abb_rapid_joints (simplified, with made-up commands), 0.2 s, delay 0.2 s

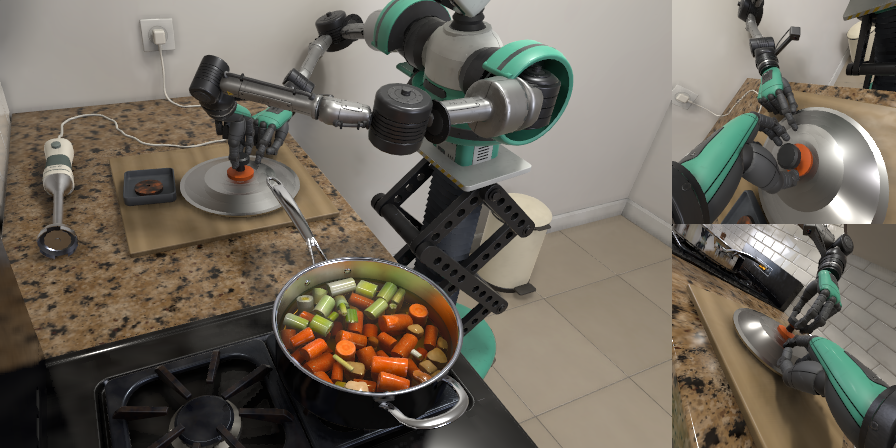R joints 46 76 -60 133 -147 23 -141, 454 -118 926, 35 31 -89, 68 57 46, 0, tips 33 78 95, 28 110 121, 5 40 64, -10 37 59, -22 37 54. L joints 96 9 -82 48 121 -90 -81, 540 -29 998, 0 0 -100, 53 85 0, 46, tips 14 -16 124, 24 -77 125, 6 -77 126, -10 -42 58, -22 -41 53. Torso joints 248. Base. Camera 800 932 1521, -38 -73 -57, -91 42 7
T_ROB_R: MoveAbsJ [45.5,75.7,-59.6,132.7,-146.7,23.3,-140.7], v10, fine, tool0;
T_ROB_R: g_MoveTo 0.0;
T_ROB_R: Set_thumb [33.0,78.2,94.6];
T_ROB_R: Set_index [28.2,110.3,121.0];
T_ROB_R: Set_middle [5.4,40.4,63.9];
T_ROB_R: Set_ring [-9.9,37.2,58.9];
T_ROB_R: Set_little [-22.0,37.4,54.1];
T_ROB_L: MoveAbsJ [96.2,8.8,-82.4,48.5,121.1,-90.0,-81.0], v10, fine, tool0;
T_ROB_L: g_MoveTo 46.2;
T_ROB_L: Set_thumb [14.3,-15.7,124.3];
T_ROB_L: Set_index [23.9,-76.6,125.2];
T_ROB_L: Set_middle [5.8,-77.2,125.6];
T_ROB_L: Set_ring [-9.7,-42.3,58.0];
T_ROB_L: Set_little [-22.1,-40.6,53.3];
Set_torso [247.8];
Set_base [0.0,0.0,0.0];

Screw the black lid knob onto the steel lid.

T_ROB_R: MoveAbsJ [45.8,75.5,-59.9,132.5,-146.2,23.7,-141.2], v10, fine, tool0;
T_ROB_R: Set_thumb [33.4,78.6,94.4];
T_ROB_R: Set_index [27.6,106.0,122.5];
T_ROB_R: Set_middle [5.5,40.2,64.0];
T_ROB_R: Set_ring [-9.9,37.3,58.9];
T_ROB_R: Set_little [-21.8,37.3,54.5];
T_ROB_L: MoveAbsJ [99.7,27.3,-89.7,82.5,106.5,-57.5,-23.7], v800, fine, tool0;
T_ROB_L: g_MoveTo 48.0;
T_ROB_L: Set_thumb [14.4,-15.3,124.4];
T_ROB_L: Set_index [23.9,-77.9,125.2];
T_ROB_L: Set_middle [5.8,-78.3,125.6];
T_ROB_L: Set_ring [-9.7,-40.8,64.0];
T_ROB_L: Set_little [-21.8,-39.8,56.5];
Set_base [0.1,0.0,0.0];
